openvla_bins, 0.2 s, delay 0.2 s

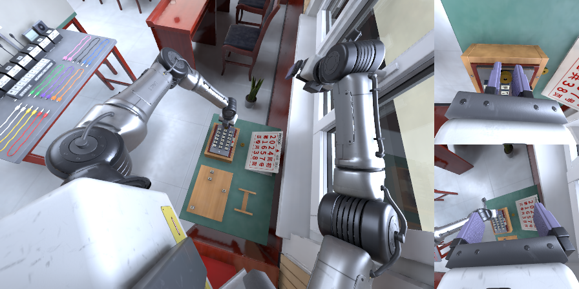R 286 -211 472, 5 -22 97, 91 40 5, 94. L 62 -121 886, 0 38 93, 91 38 -16, 23. Base. Head 57 68. Camera 876, 0 -37 -93

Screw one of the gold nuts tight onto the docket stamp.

128 128 128 128 128 128 255 130 129 128 130 137 150 44 128 128 128 128 128
